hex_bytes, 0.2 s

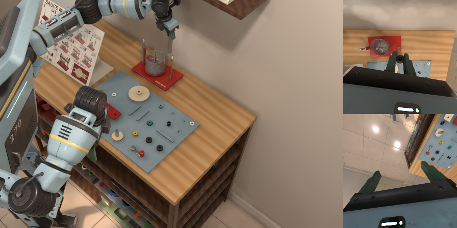R -187 1052 737, 0 100 0, 15 -1 99, 110. L 55 1140 1401, 25 95 18, 59 0 -81, 19. Base. Camera 1450, 4 77 63, 100 -5 0

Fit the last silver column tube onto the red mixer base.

8008008008008008000007DC805863800800800E61800800800
